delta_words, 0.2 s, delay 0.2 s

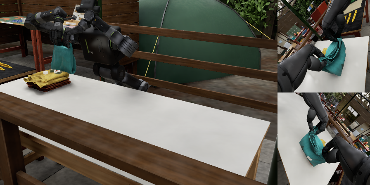R -508 369 1807, 1 98 -19, 3 -19 -98, 0, tips 11 49 120, 17 58 125, 3 61 127, -12 53 122, -27 54 109. L -423 369 1729, -18 98 -4, 96 19 20, 2, tips 14 -43 122, 17 -60 125, 4 -60 125, -13 -54 122, -27 -55 109. Base. Camera 600, 0 36 93, 100 -1 0

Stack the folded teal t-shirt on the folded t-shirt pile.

R left 5 down 2 near 7 tipaway 1 ccw 1t509526485i503480491m502486494r500500499l500500500 L left 4 down 2 near 7 tipright 1 close 2t506470483i502522491m500511495r500501500l500500500 B500500500
